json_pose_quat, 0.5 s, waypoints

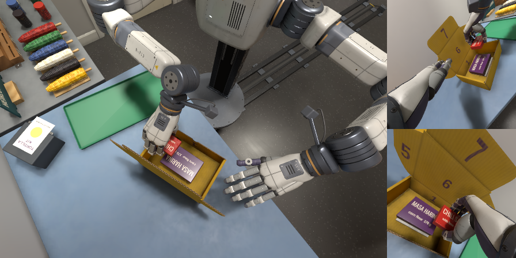R 607 67 938, -1 0 -100, 100 -1 -1, 51, tips 15 13 124, 21 79 125, 4 78 125, -12 79 122, -27 75 109. L 566 338 993, 13 -11 -99, -76 63 -17, 30, tips 56 -104 75, 27 -143 97, 4 -153 102, -17 -145 97, -40 -123 85. Base. Camera 736 211 1537, -33 -15 -93, -53 85 5
{"right": {"position": [0.607, 0.067, 0.938], "rotation": [0.000, -0.711, -0.703, 0.004], "gripper": 0.051, "thumb": [0.015, 0.013, 0.124], "index": [0.021, 0.079, 0.125], "middle": [0.004, 0.078, 0.125], "ring": [-0.012, 0.079, 0.122], "little": [-0.027, 0.075, 0.109]}, "left": {"position": [0.566, 0.338, 0.993], "rotation": [0.036, -0.424, 0.902, -0.076], "gripper": 0.030, "thumb": [0.056, -0.104, 0.075], "index": [0.027, -0.143, 0.097], "middle": [0.004, -0.153, 0.102], "ring": [-0.017, -0.145, 0.097], "little": [-0.040, -0.123, 0.085]}, "base": [0.000, 0.000, 0.000]}

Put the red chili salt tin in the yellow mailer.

{"right": {"position": [0.613, 0.136, 0.915], "rotation": [0.000, -0.712, -0.703, 0.001], "gripper": 0.036, "thumb": [0.015, 0.026, 0.123], "index": [0.021, 0.074, 0.125], "middle": [0.004, 0.073, 0.124], "ring": [-0.012, 0.077, 0.121]}, "left": {"position": [0.566, 0.338, 0.994], "rotation": [0.036, -0.424, 0.902, -0.077], "gripper": 0.029, "thumb": [0.055, -0.104, 0.075], "middle": [0.004, -0.152, 0.103], "ring": [-0.017, -0.145, 0.098]}}
